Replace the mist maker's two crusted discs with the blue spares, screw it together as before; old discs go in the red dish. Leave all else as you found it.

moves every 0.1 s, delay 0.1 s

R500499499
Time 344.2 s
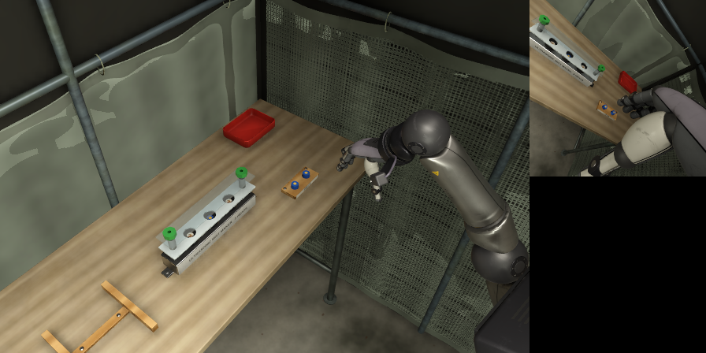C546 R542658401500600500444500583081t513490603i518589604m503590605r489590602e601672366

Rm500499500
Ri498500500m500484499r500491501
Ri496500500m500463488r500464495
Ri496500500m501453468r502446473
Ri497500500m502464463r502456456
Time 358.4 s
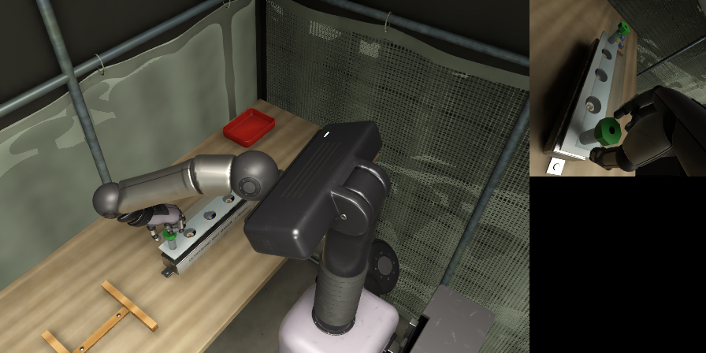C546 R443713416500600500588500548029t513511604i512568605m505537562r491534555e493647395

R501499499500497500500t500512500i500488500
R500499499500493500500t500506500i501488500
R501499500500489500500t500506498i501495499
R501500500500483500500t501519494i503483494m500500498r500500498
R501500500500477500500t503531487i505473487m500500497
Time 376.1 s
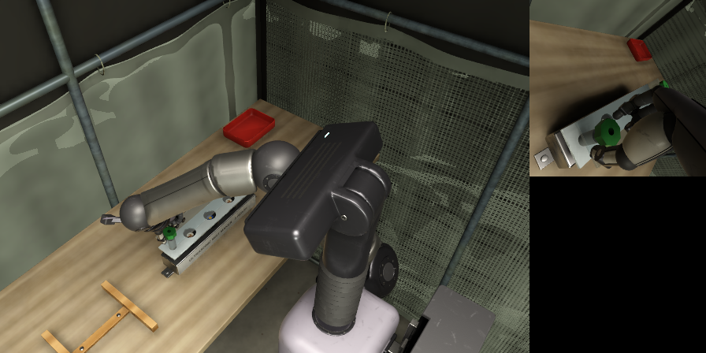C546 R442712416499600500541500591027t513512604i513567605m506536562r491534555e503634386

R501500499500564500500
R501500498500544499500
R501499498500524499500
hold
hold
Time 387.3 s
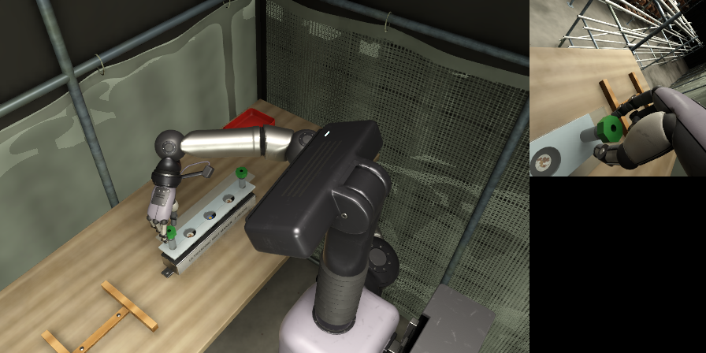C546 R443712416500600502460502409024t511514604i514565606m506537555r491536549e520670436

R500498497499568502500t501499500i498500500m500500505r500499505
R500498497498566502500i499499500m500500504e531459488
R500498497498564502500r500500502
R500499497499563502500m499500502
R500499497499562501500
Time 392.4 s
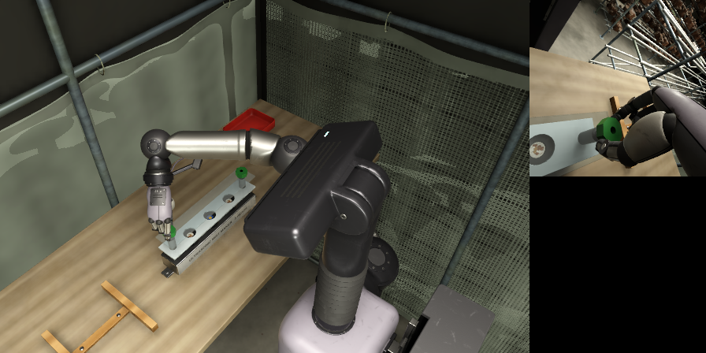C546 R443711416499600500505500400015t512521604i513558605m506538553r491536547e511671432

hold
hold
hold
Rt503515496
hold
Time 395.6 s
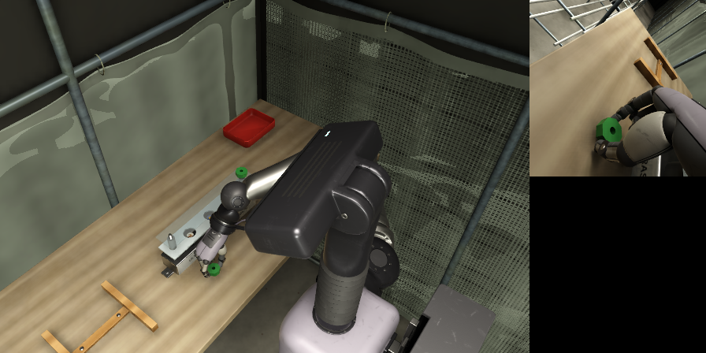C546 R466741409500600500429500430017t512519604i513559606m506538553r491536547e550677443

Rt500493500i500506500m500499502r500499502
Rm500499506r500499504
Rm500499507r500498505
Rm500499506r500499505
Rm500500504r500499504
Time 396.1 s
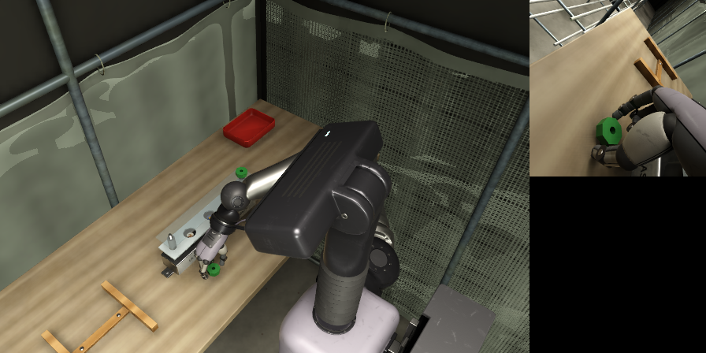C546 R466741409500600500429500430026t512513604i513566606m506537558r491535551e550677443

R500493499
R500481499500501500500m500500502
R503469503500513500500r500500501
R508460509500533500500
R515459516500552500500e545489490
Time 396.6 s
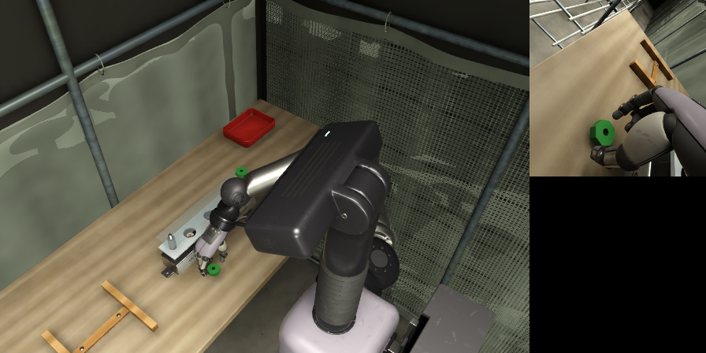C546 R466736409500600500427500432027t512512604i513566606m506536562r492534555e552675442

R520462521500563501500e548495488
R524468526500569501500e544504489
R525473530500572501500
R524475535500574501500
R522477539500575501500
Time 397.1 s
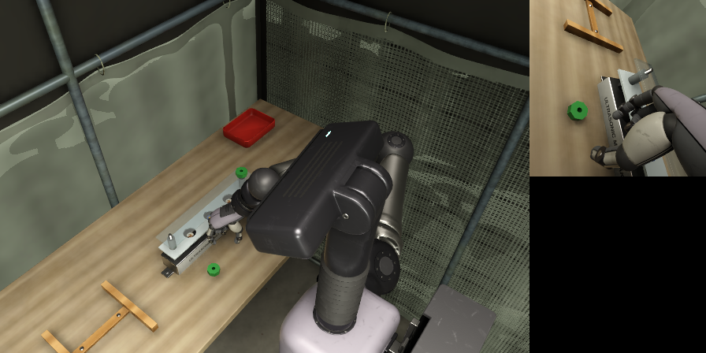C546 R475722418501600500400501509027t512512604i513566606m506536562r492534555e569673438

R519478542500576501500
R514479544501576501500
R510480546501575500500e465468500
R506481547501575500500
R503482547500575499500
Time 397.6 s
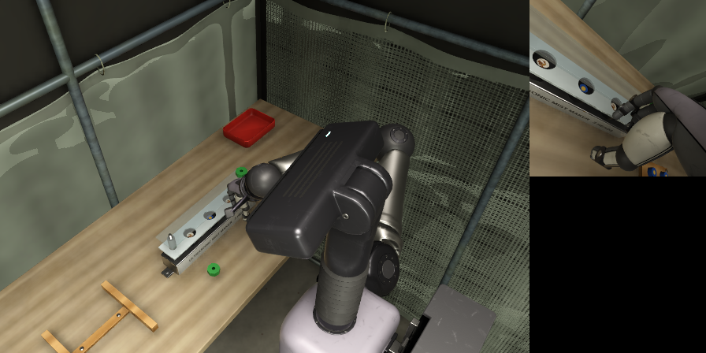C546 R483713435499600499459500591027t512512604i513566606m506536562r492534555e565665437

R500483547500575499500e446462489
R498485547500574499500e441455479
R497487548501573499500e436455471
R497493545502565499500e438466471
R498503535502546500500e451484480
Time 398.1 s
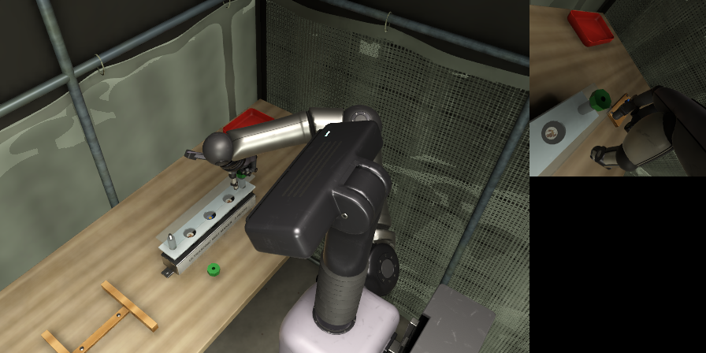C546 R483707455500600498559501581027t512512604i513566606m506536562r492534555e544650432

R498513523502526501500
R499517512
R500515504
hold
hold
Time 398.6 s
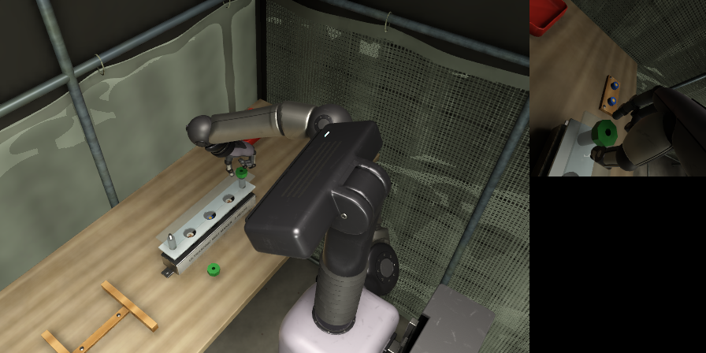C546 R483712466499600500587500549027t512512604i513566606m506536562r492534555e530647427

R500501498500500500500
hold
hold
R500499499500499500500t500503500i499498500
R500499499500498500500t500511500i499489500
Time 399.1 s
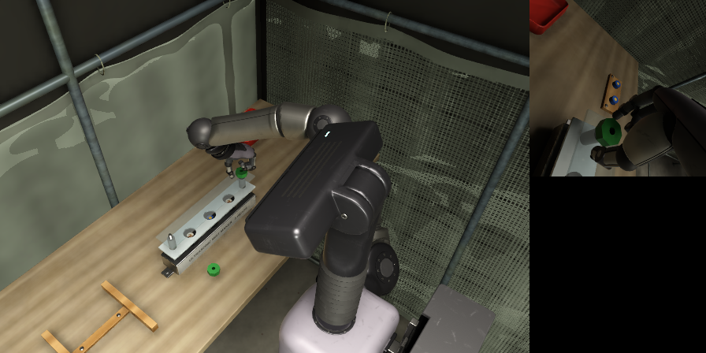C546 R483713466499600500587501549027t512512604i513566606m506536562r492534555e530647428

R500499499500495500500t500512500i500488500
R500499498500491500500t500511500i501487500
R500499498500486500500t500501500i500497500
R500499499500480500500t501511497i502486496m500500499r500500499
R500500499501473500500t502524491i505474489m500500497r500500497e521496502
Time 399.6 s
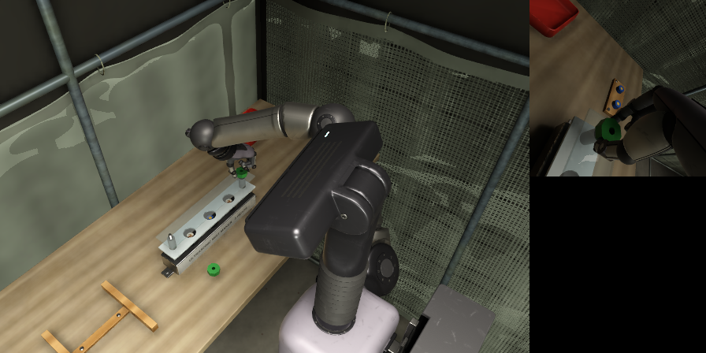C546 R483713466500600500581500559016t513519605i512558606m506536562r492534555e532646428

R500500499501467500500t502533486i506467483
R500499498501459500500i506469484m500500497
R500499499500452500500t502534486i507468484m500500497r500500498e542502505
R500499499500443500500i506468484r500500498
R500499499500435500500t502533486m500500497r500500498e563521510
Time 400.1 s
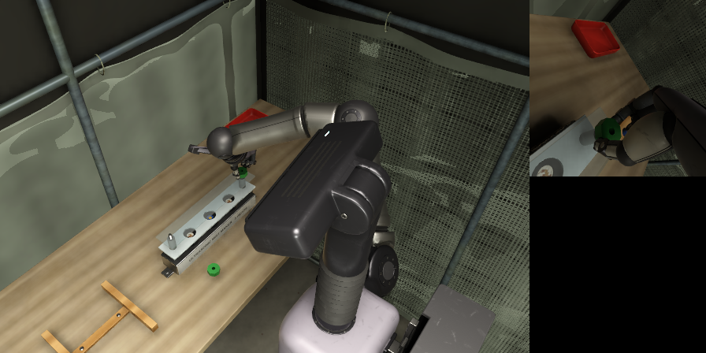C546 R483713466500600500539500592014t514520605i512556605m506536558r492534552e543645428

R500499498501430500500
R500499497501428500500m500500497r500500498e567554515
R499499497501427500500e560574518
R500499498501427500500
R501499499501429501500t502532486m500501499r500501498
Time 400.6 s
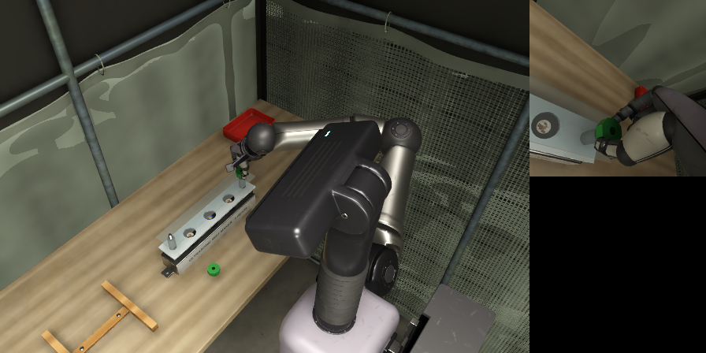C546 R483713465500600499444501583013t513521604i512557605m506536554r492534549e568660433

R501499499501431501500
R501499500500433501500
R501499500500433501500
R501499500500432501500i507466483m500501499r500501499
R501499500499430501500
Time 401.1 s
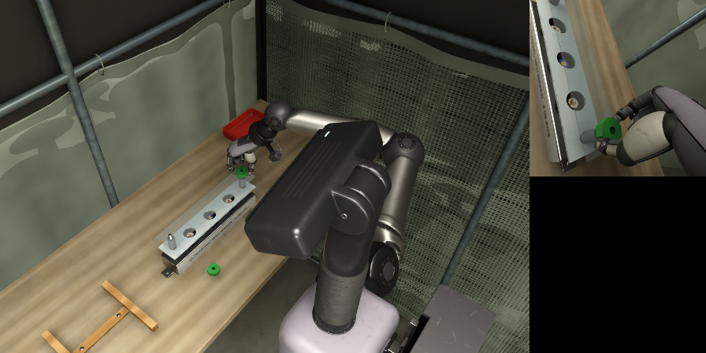C546 R483713465501600501400501500013t514522604i512557605m506537553r492535547e574672436

R501499500499428501500
R500499500499426501500t501531487r500501500
R500499500499426501500
R500499500499426500500
R500498499498440500500
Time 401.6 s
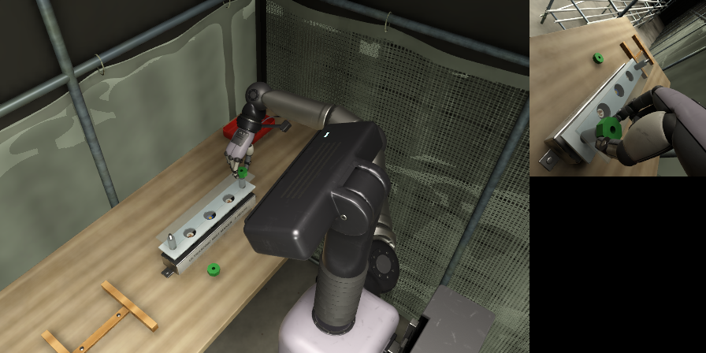C546 R483713465500600502447501415013t513522604i512558606m506538553r491536547e553668440

R499498499498463500500
hold
hold
R500499499500498499500
hold
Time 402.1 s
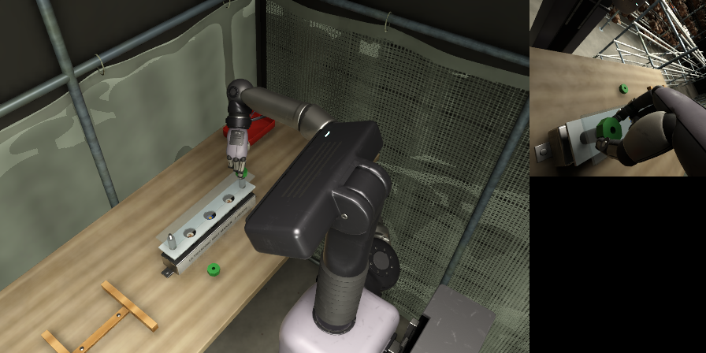C546 R483713465499600500487500401013t513522604i512558606m506538553r491536547e538668440

hold
R500499499500502499500t500522492i504474490
R500499499500506499500t500507498i501492498
R500499499500524499500t502499500i497501500e523503503
R502498499500544500500t506497501i490504500
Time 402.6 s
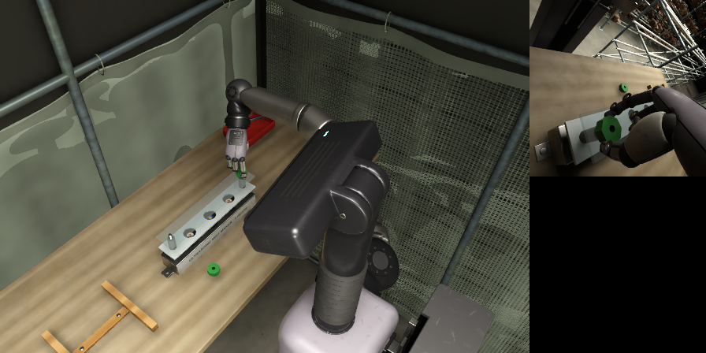C546 R483713466500600500484500401013t508522603i520557606m506538553r491536547e538668440

R501499499500560500500t504496500i496503499
R500499499499567501500t501495500i498503499
R499499498499569501500t500492500i499507499m500499504r500499504
R498498498499569501500m500499505
R498498497499569501500i500503500r500499504
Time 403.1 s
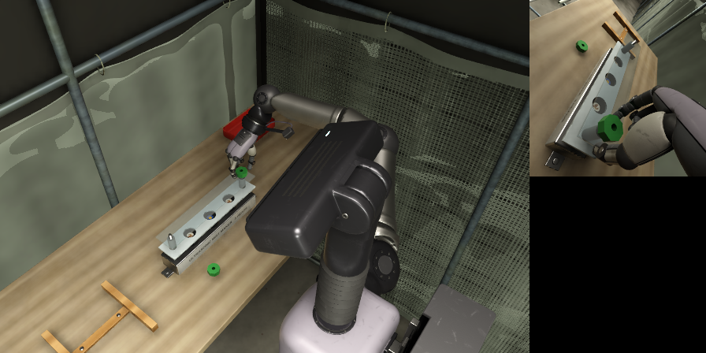C546 R484713466501600501416501446025t513515604i512566605m506537554r492536549e560669439

R498498497499568502500m499500505r500499504e542512488
R498498497500567502500i500498500m499500505r500499504
R498499498500567502500r500499504e518507494
R498498499500567502500e503503499
R498498500500568502500
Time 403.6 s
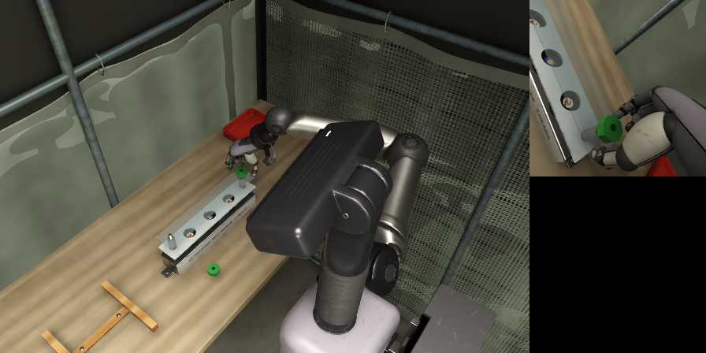C546 R484713465501600500407501537028t513512604i512567605m505537562r492534555e575672435

R498498501501569502500
R498498500501570501500e464463501
R499498500501570501500
R499498500501570501500
R499499500501569500500
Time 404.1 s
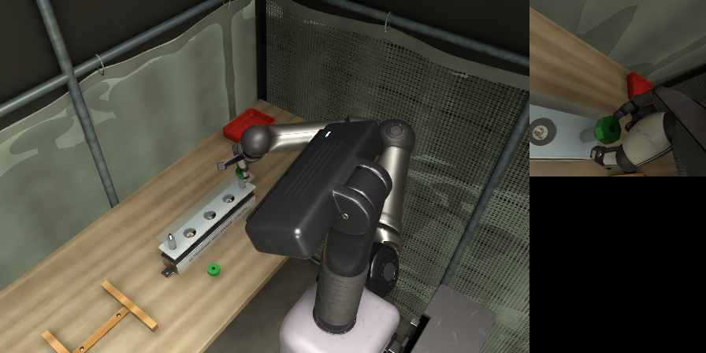C546 R483713465500600499479501598028t513512604i512567605m505537562r492534555e566662435

R499499499501569500500
R499499499501569500500
R499499498501569500500
R499499498501569500500e441491486
R500499498500568499500e441490480
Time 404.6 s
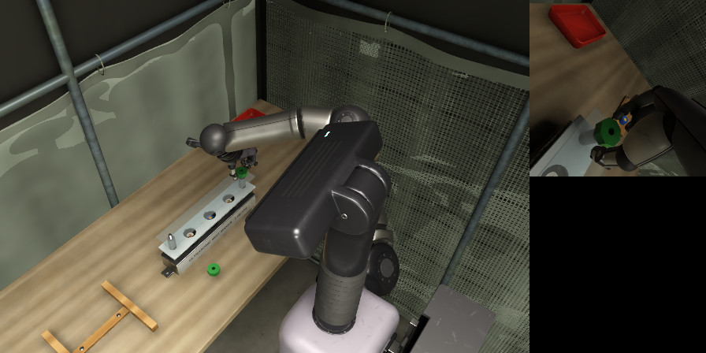C546 R483713466499600499570501572028t513512604i512567605m505537562r492534555e541651433

R499499498500568499500e441492476
R499498498501566500500e445498477
R498497499501549501500
hold
hold
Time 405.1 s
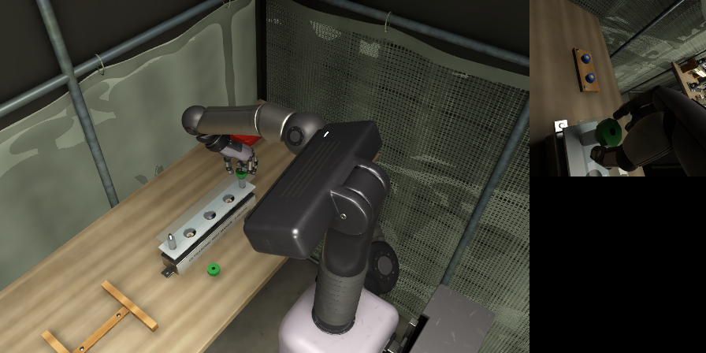C546 R483713466500600500600500493028t513512604i512567605m505537562r492534555e519649425

R500499498500503500500
R500499498
hold
hold
R500499499500498500500t500507500i500493500e497497496
R500499498500494500500t500512500i500488500e496493492
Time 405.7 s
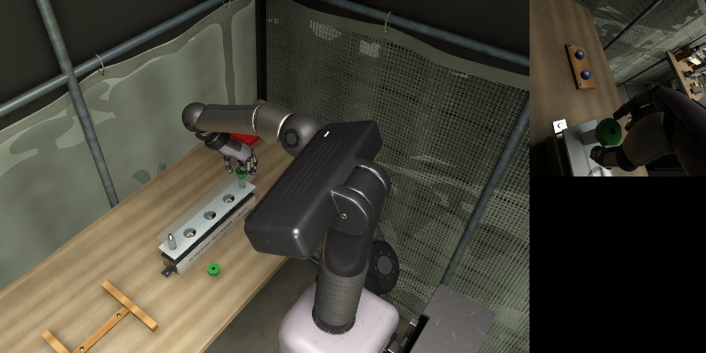C546 R483713466500600500599500487028t513512604i512567605m505537562r492534555e517650425

R500499498500476500500t500512500i500488500
R500499498501456500500t500510500i501488500
R501499499501441500500t500501499i501496499
R501499498500434500500t500507498i502490497m500500499r500500498e535471488
R500499498500432500500t501515495i503485494m500500497e545476495
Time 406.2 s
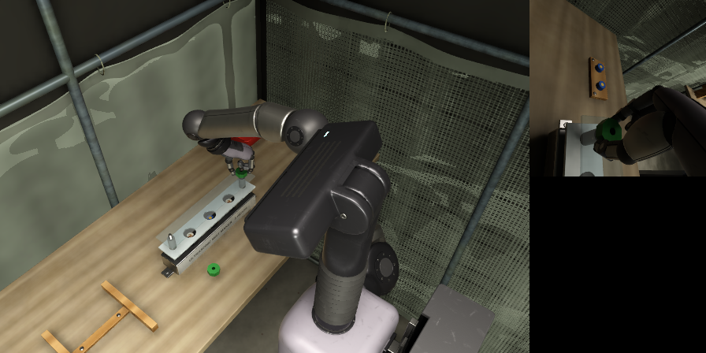C546 R483713466500600500596500526016t513519605i512558606m505537562r492534555e520643420

R500499498500431500500t500518495i502485495r500500497e554483502
R500498498501431500500t500519495i502484495m500500497
R500498498501431500500m500500497r500500498e563498508
R500498498500432500500r500500498
R500499498500432500500m500500497r500500498e568519515
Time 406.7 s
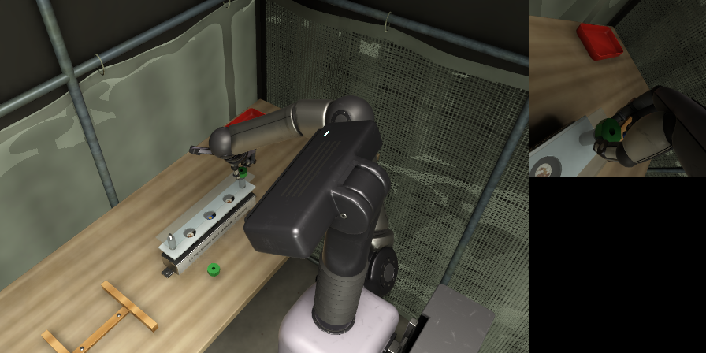C546 R483713466500600500532500595015t514519604i513556605m505537558r492534552e540636419

R501499498500432500500
R501499498501432500500m500500498r500500498
R501499498501432501500t499517495m500500498r500501498e559556524
R500498499501433501500e550577531
R500499499500434501500e535585532
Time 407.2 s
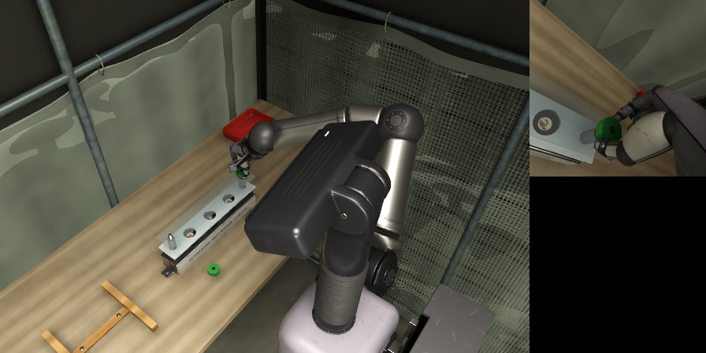C546 R483713465501600500440501580014t514521604i512558605m505537554r492534549e567647426

R501499501500435501500t500515496i503482495m500501499r500501498e515568525
R502499501500434501500
R502499501501433501500
R501499500501431501500
R501499500500430501500
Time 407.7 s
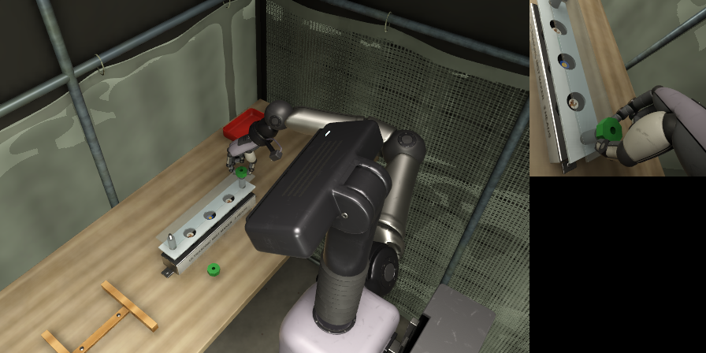C546 R483713465501600500400501500015t513521604i513558605m505538553r492536547e572670436

R500499500500430501500
R499499500500430501500
R499499500500430501500
R499499499500432500500
R499499499500448500500
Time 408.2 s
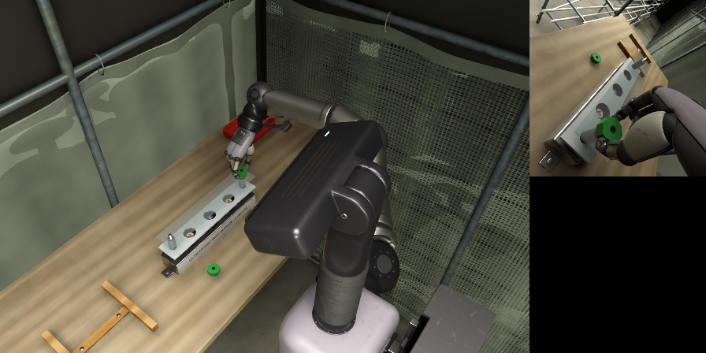C546 R483712465499600501445500417014t513522604i512559606m505538553r492536547e551667440

R499499499500469499500
Ri503480494
hold
hold
hold
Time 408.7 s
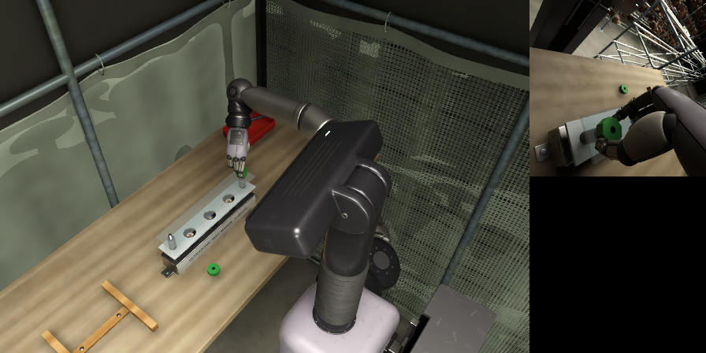C546 R483712465499600500488500401015t513521604i513559606m505538553r492536547e538667440

R500499499500501499500t500509498i501488497
R500499499500506500500t500502500i500498500e506503502
R500499499500524500500t500499500i500501500
R500499499501544500500t500498500i500503500
R501499499500559500500t500497500i500504500
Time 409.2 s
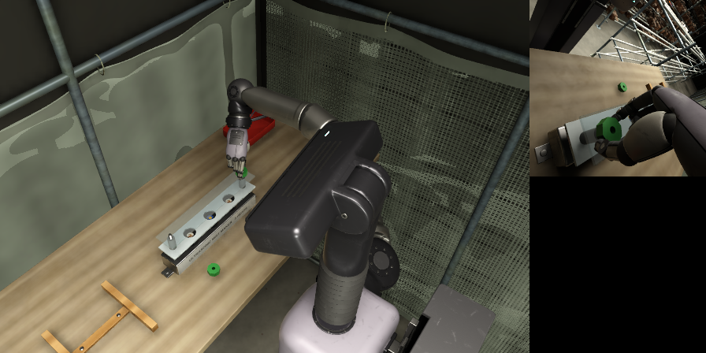C546 R483712465500600500480500402017t513520605i513560606m505538553r492536547e540668440

R501498499500566500500t500494500i500506500m500500501r500499501
R500498498499568501500t500493500i500506499m500499504r500499504
R499499498499569501500i500505499m500500505r500498505e560510489
R498499497499569502500i500502500m500500505r500498505
R498499497499568502500i500499500m500500505r500499505
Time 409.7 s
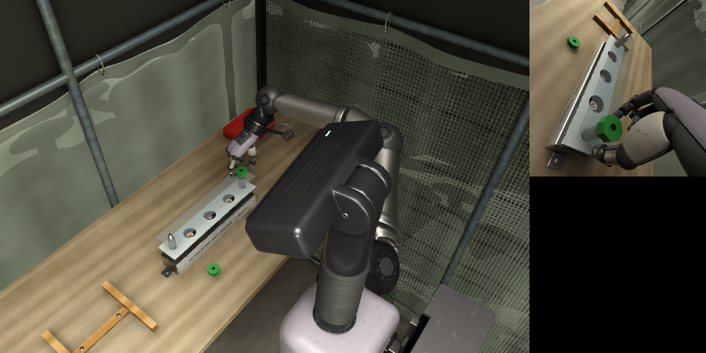C546 R484713466501600501411502455027t512513604i513567605m505537556r492534550e564668438

R497498497500566502500m500499504e529504489
R498498498500564502500m500499503e516501493
R498498498500565501500e505501498
R499498500500567501500m500500501e493495502
R499498501501569501500
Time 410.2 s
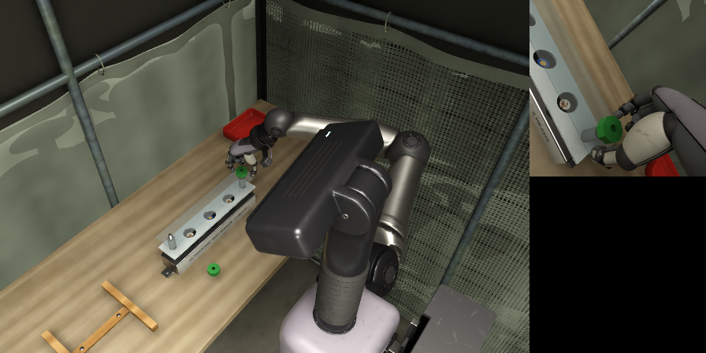C546 R484713465501600500410501544027t512512604i513567605m505537562r492533555e575670434

R498498501501570502500
R498498500502570501500e453458498
R498498500501570501500
R499498500501569501500
R499499499501569501500
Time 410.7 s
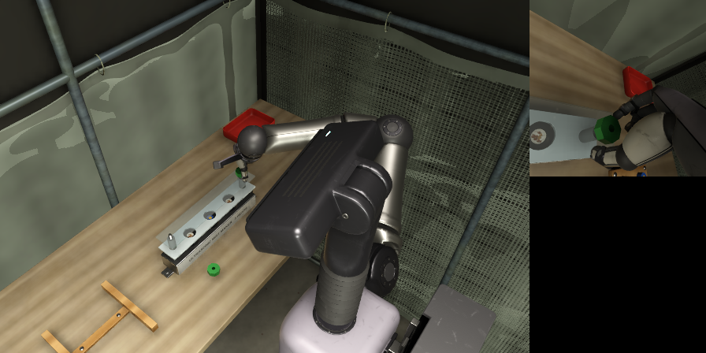C546 R483712465500600499487501599027t513512604i513567605m505537562r492533555e562657434

R499499499501569500500
R499499498501569500500
R499499498500568499500
R500500498500568499500e442495483
R500500498500568499500e441495478
